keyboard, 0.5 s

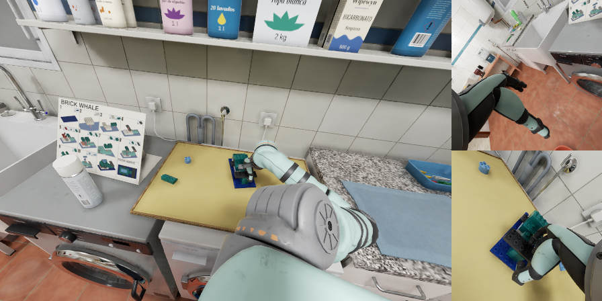R 126 512 492, -2 100 -10, -12 9 99, 25, tips 13 13 91, 13 65 91, 5 36 60. L -524 336 -16, 0 100 0, 91 0 -41, 81, tips 13 10 103, 18 -89 104, 3 -90 105. Base. Head -66 36. Camera 1431, 4 61 79, 100 -7 0

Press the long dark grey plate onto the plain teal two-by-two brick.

R> f19 s11 i1 l1 middle 0 0 1
